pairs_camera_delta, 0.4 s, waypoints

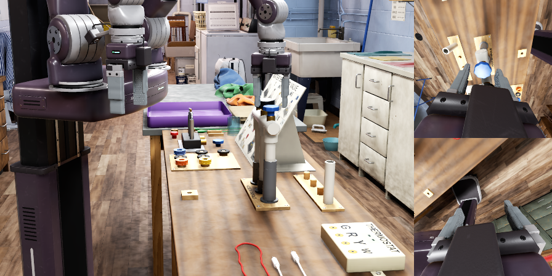R -158 -70 1181, 0 97 23, -32 22 -92, 94. L 162 -91 1469, 2 97 23, -97 -4 25, 58. Base. Camera 527, 0 -97 -23

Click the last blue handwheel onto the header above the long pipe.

R: position x=+0 y=+0 z=+0 rotation rx=-0.1 ry=+0.0 rz=-0.1 | L: position x=-4 y=-43 z=+7 rotation rx=-0.5 ry=-16.0 rz=-3.8 | base forward=+0 left=+0 turn_left=+0.0
